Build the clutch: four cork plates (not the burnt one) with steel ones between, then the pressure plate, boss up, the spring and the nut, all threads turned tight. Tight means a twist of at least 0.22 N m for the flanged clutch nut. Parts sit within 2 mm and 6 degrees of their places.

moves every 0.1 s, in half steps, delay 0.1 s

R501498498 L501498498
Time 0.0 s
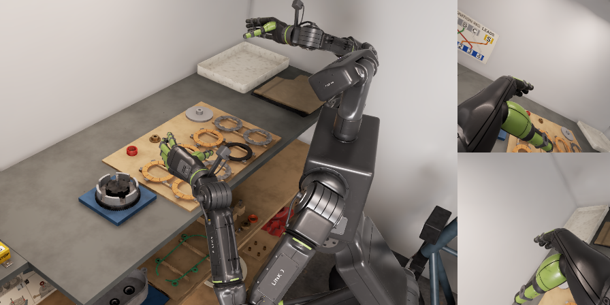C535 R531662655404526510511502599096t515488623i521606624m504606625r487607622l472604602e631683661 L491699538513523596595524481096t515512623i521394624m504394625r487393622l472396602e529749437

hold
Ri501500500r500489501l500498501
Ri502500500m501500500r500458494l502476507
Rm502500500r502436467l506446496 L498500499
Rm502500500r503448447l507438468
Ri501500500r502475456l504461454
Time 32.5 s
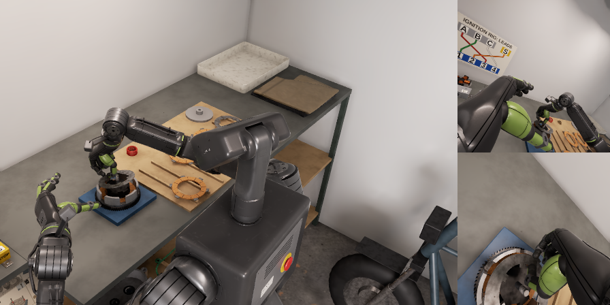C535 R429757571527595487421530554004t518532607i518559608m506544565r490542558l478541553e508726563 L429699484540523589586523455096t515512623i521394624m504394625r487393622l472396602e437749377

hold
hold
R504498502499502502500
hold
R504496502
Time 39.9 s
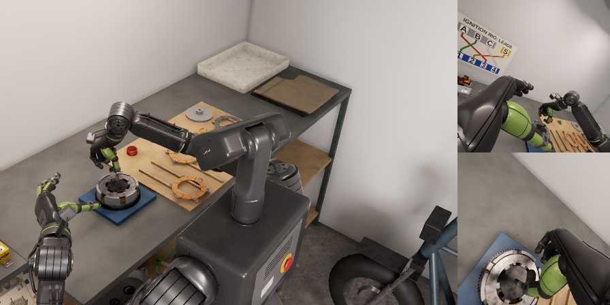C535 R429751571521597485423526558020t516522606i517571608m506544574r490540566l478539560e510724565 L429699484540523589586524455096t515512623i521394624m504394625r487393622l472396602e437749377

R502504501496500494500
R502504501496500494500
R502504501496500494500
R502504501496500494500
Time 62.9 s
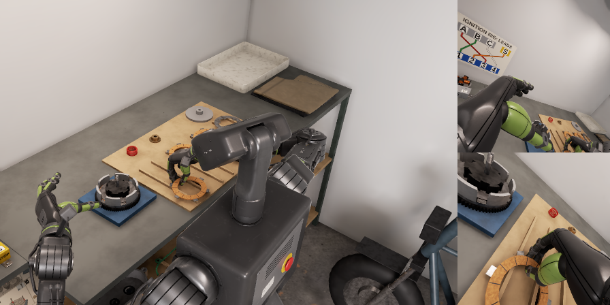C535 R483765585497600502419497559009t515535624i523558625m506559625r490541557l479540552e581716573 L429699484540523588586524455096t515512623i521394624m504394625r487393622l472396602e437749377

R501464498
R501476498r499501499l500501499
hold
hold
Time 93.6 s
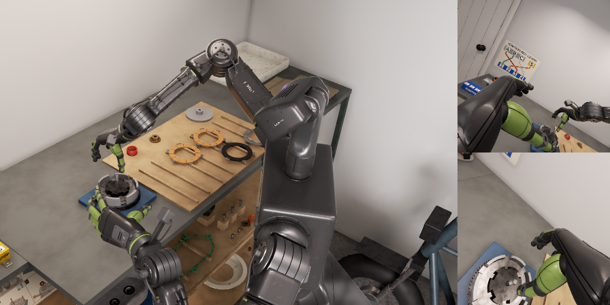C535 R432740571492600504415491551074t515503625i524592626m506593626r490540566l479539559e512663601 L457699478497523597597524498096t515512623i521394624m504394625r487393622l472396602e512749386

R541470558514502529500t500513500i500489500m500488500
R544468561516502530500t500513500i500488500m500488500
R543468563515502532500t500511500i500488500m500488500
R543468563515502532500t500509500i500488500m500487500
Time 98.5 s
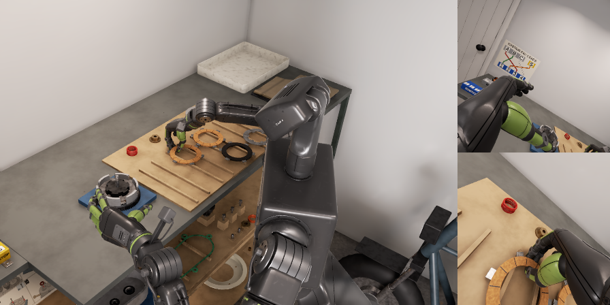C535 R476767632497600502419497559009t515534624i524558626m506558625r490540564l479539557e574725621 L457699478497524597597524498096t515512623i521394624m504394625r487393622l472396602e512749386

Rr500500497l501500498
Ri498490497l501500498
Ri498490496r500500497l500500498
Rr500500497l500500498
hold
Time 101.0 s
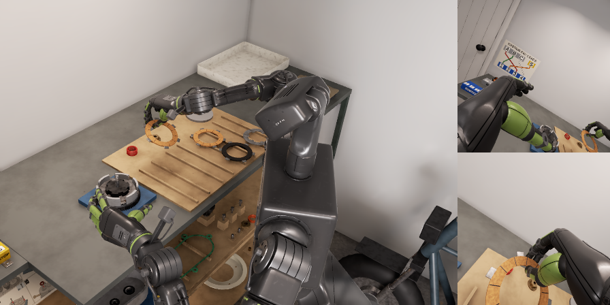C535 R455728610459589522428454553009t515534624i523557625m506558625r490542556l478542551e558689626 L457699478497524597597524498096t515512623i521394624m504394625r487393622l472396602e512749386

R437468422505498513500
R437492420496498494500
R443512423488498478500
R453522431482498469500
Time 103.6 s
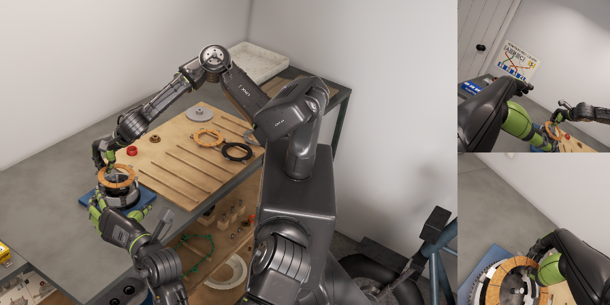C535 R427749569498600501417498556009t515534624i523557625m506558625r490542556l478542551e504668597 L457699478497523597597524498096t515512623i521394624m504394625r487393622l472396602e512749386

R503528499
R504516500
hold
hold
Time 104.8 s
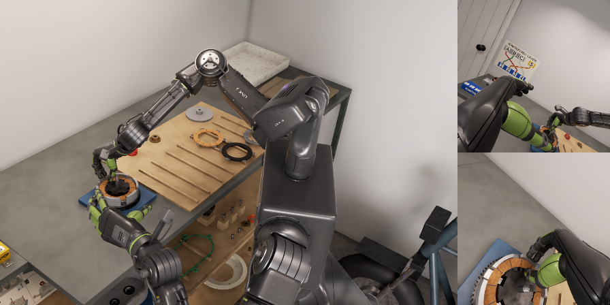C535 R428754569498600500417498556022t515528624i524565625m506564625r490541558l478541553e503670597 L457699478497523597597524498096t515512623i521394624m504394625r487393622l472396602e512749386

R502496501
R502486501r500500504l500500503
R502472501r500500502l500500502
R505458498r500500502l500500502
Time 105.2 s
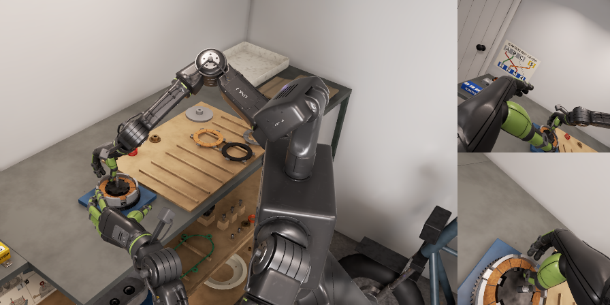C535 R428753569498600500417498556024t515527624i524566625m506566625r490540564l478540557e504669597 L457699478497523597597524498096t515512623i521394624m504394625r487393622l472396602e512749386

R509450493r500500502
R512456492499500497500t500501500
R514468493
R510482497
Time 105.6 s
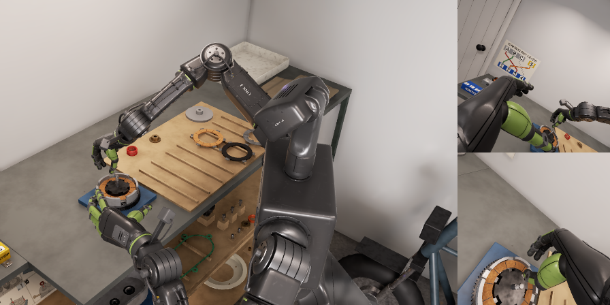C535 R429744568499600500417499556024t515527624i524566625m506566625r490540566l478539559e507665598 L457699478497523597597524498096t515512623i521394624m504394625r487393622l472396602e512749386

R504494500
hold
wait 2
Rt500496501i500506501m500496498
Rt499484503i497519503m499484486
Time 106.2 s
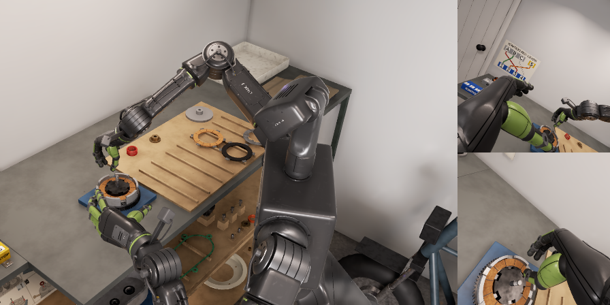C535 R430742568499600500417499556024t515528624i524566625m506566625r490540566l478539559e507664598 L457699478497523597597524498096t515512623i521394624m504394625r487393622l472396602e512749386

Rt500470501i496529501m499479470
Rt500466498i492531497m501482459
Rt500475496i494521496m501493465
Rt500487497m501498482
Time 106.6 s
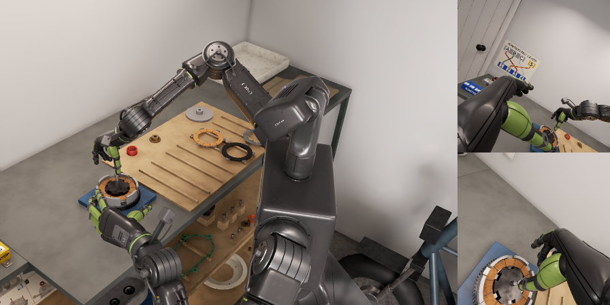C535 R430742568499600500417499556060t515496625i518599626m505543588r490540566l478539559e507664598 L457699478497523597597524498096t515512623i521394624m504394625r487393622l472396602e512749386

Rm500499494
Rm500500497
R504496502t500510501i499495501
R515494511504500502500t500511501i499489501
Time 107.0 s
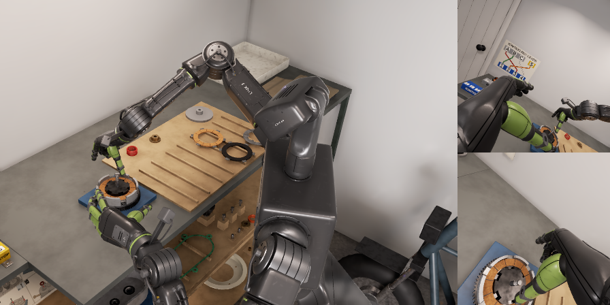C535 R430742568499600500417499556071t515488623i516605624m506543575r490540566l478539559e508664598 L457699478497523597597524498096t515512623i521394624m504394625r487393622l472396602e512749386

R529490525507500505500t500513500i499487501
R549484544511500511500t500510496i500487494
R566478560515500517500t500511490i500488488
R576474568517500518500t501513483i501487483e583508560
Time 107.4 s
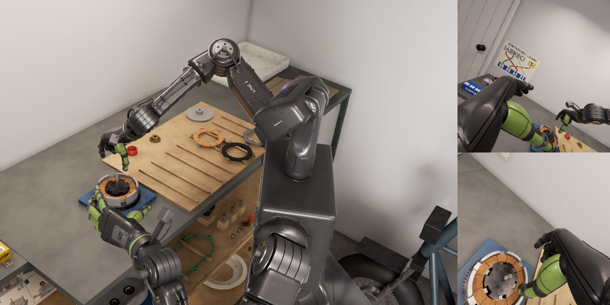C535 R437740575493600506418491556046t515505622i515588623m506544574r490540566l478539559e518663605 L457700478497523597597523498096t515512623i521394624m504394625r487393622l472396602e512749386

R579474571518500518500i501489488e593524564
R579476571518502518500t501511491i502490494
R577478570518502518500t501511497i502491499
R572478566517500516500t500504499i500498499
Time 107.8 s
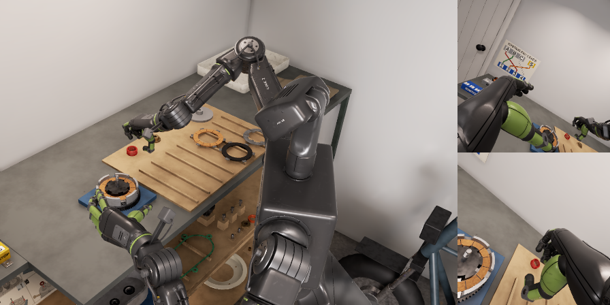C535 R453735591479596519421472554025t516518607i517573608m506544574r490540566l478539559e540670619 L457699478497523597597524498096t515512623i521394624m504394625r487393622l472396602e512749386

R570478561516500513500t500509497i501492496m500500497r500500498l501500498
R559482550514500512500t500500499i500498500m501500500r499500500l500499500
R543488537510500508500t500500501
R530494527507502505500t500499501i500499501m500500501r500500501l500500501e546658499
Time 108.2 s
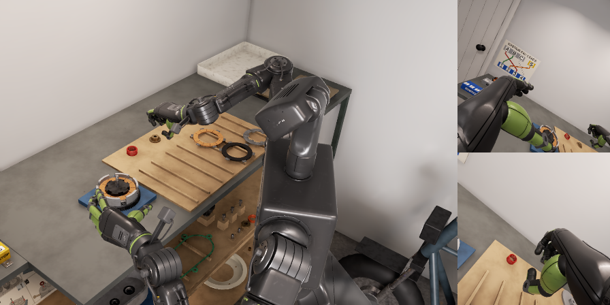C535 R467730604469590529424458550015t517525605i517567607m506543573r490540565l479539559e562697627 L457699478497523597597524498096t515512623i521394624m504394625r487393622l472396602e512749386

R526494521507500505500t501509498i502490496m500500498r500500498l501501499e535656484
R527494520506498507500t501501500i500499500m499500500r501500500l501500500e534630471
R538496533507500505500t500500501i499503501m500500501r500500501l500500501e548610461
R559492552506502507500e569610442
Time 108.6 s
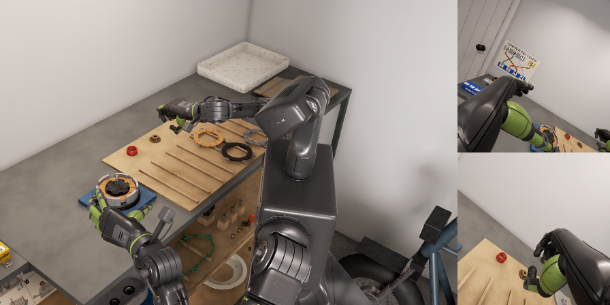C535 R472729610465588533426452548010t517528605i518563606m506543573r490540565l479539559e570727621 L457699478497523597597524498096t515512623i521394624m504394625r487393622l472396602e512749386

R576498568506502507500e587604425
R585506573504502502500
R583512571499502497500
R582520568494502493500
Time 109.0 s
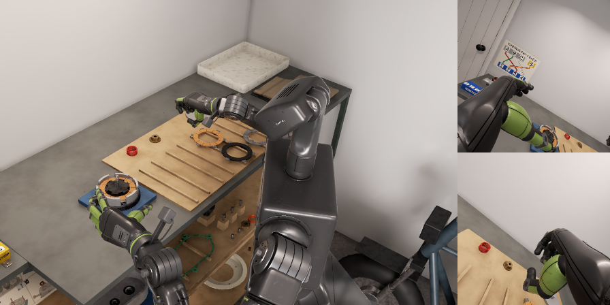C535 R489730625463586535428449547014t517526607i517568607m506544574r490540566l478539560e588745605 L457699478497523597597524498096t515512623i521394624m504394625r487393622l472396602e512749386

R579526567489500489500
R578532564486500486500
R578534564485502483500
R578536564483502482500
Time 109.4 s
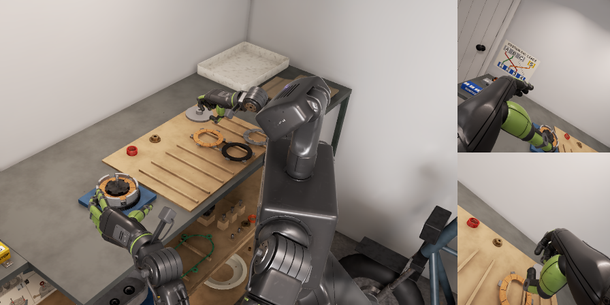C535 R506736639470591528424460552014t517526607i517568607m506544574r490540566l478539560e599747597 L457699478497523597597524498096t515512623i521394624m504394625r487393622l472396602e512749386

R576536563483500482500
R576536563483500482500
R576536563483502482500
R576536563485502485500
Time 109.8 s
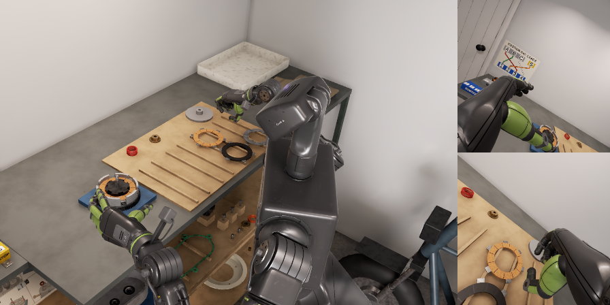C535 R524745653483597515420477556014t517526607i517568607m506544574r490540566l478539560e604743596 L457699478497523597597524498096t515512623i521394624m504394625r487393622l472396602e512749386

R573538560486502486500
R563544552488500487500
R549546539493500491500
R532540526
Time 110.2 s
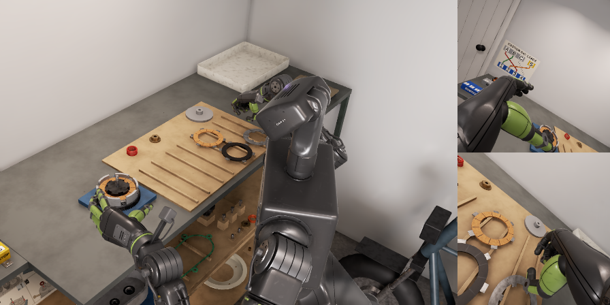C535 R539754665492600505419491558014t517526607i517568607m506544574r490540566l478539560e605740597 L457699478497523597597524498096t515512623i521394624m504394625r487393622l472396602e512749386

R518530514
R505514504
hold
hold
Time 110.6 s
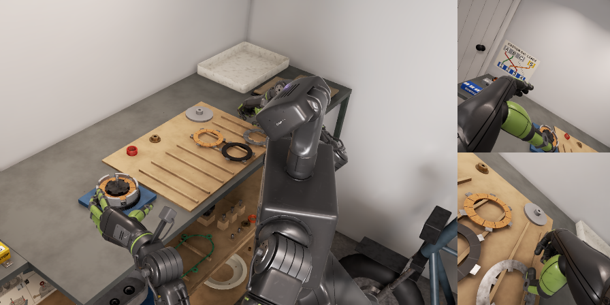C535 R543760669493600505419491558014t517526607i517568607m506544574r490540566l478539560e605742596 L457699478497524597597524498096t515512623i521394624m504394625r487393622l472396602e512749386

hold
hold
hold
R495496496
hold
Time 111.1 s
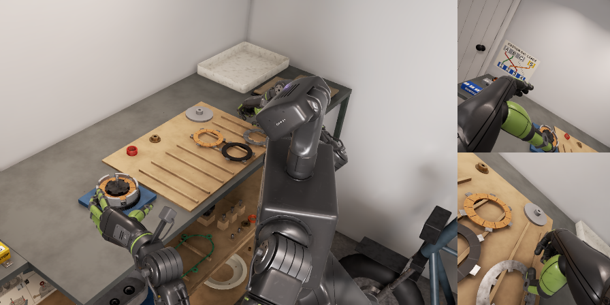C535 R542760668493600505419491558014t517526607i517568607m506544574r490540566l478539560e605742596 L457699478497524597597524498096t515512623i521394624m504394625r487393622l472396602e512749386

R497498497498500499500
hold
hold
R499508497
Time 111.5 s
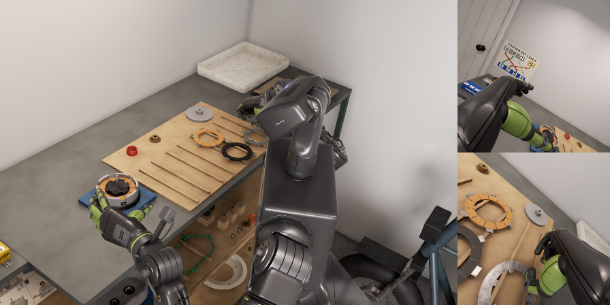C535 R542760668493600505419492558014t517526607i517568607m506544574r490540566l478539560e605741596 L457699478497524597597524498096t515512623i521394624m504394625r487393622l472396602e512749386

R500520496
R500534494e506510485
R500540494502500501500
R500536496
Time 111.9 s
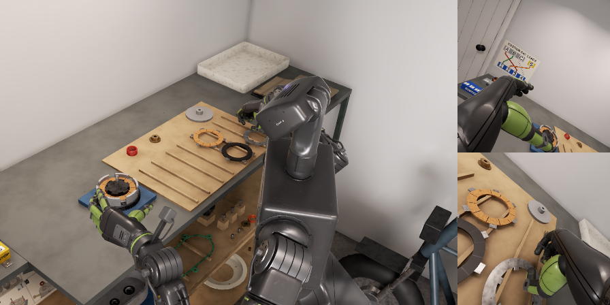C535 R542767667493600505419492558014t517526607i517568607m506544574r490540566l478539560e606744593 L457699478497524597597524498096t515512623i521394624m504394625r487393622l472396602e512749386

R499526497
R498514499
hold
hold
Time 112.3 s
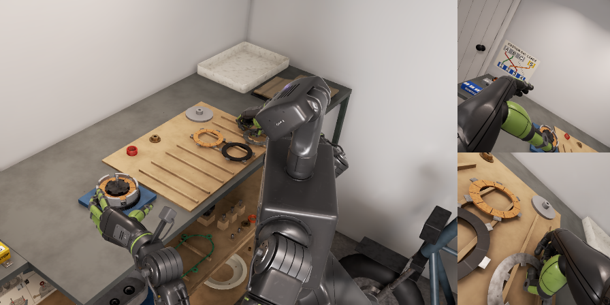C535 R542771667493600505419491558014t517526607i517568607m506544574r490540566l478539560e605745592 L457699478497524597597524498096t515512623i521394624m504394625r487393622l472396602e512749386

R499496497
Rt501505499i501495500
hold
R498496499
Rt500502500i500495500
Ri500495500
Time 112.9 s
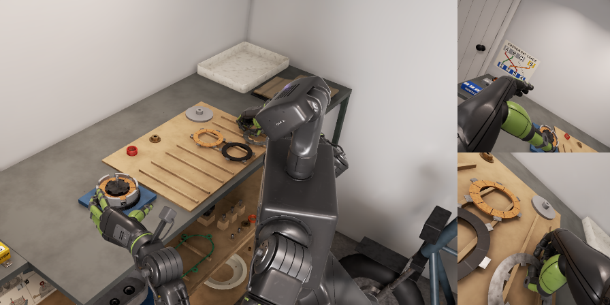C535 R542771667493600505419491558007t518531606i518563607m506544574r490540566l478539560e605745592 L457699478497524597597524498096t515512623i521394624m504394625r487393622l472396602e512749386

Rt500501500
Rt500503500i500501500
Rt500504500
Rt500501499i500498499
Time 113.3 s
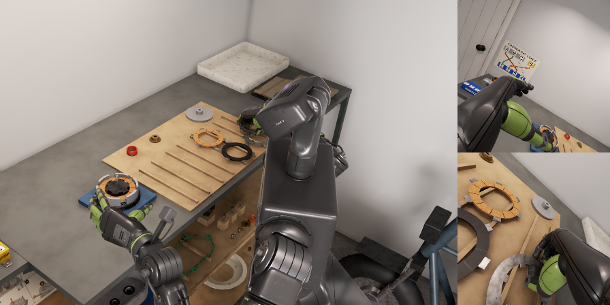C535 R542770667493600505419491558004t518533606i518560608m506544574r490540566l478539560e605745592 L457699478497523597597524498096t515512623i521394624m504394625r487393622l472396602e512749386

Rt500502498i501495498m500500498r500500498l501500498
Rm500500497r500500497
Rm500500497l501500497
Rm500500497r500500497
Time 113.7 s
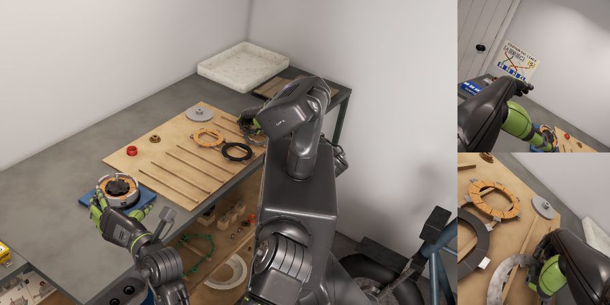C535 R542770667493600505419491558004t518533606i518560607m507544572r490540564l479539558e605745592 L457699478497524597597524498096t515512623i521394624m504394625r487393622l472396602e512749386

Rr500501498l500501498
Rr500501498
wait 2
R499488497501500498500
R498478499499500497500
